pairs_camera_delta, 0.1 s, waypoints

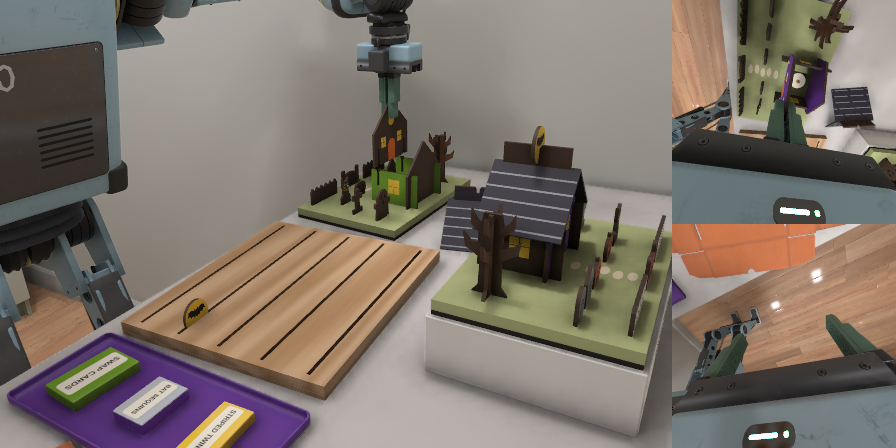R -637 53 407, 5 92 40, -67 33 -67, 110. L 100 -210 1109, 5 92 39, 80 20 -57, 4. Base. Camera 1235, -5 -92 -40

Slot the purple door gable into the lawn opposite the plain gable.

L: position x=+1 y=+14 z=+6 rotation rx=+0.0 ry=+0.3 rz=-0.1 grip=-3 | base forward=+0 left=-1 turn_left=+0.0
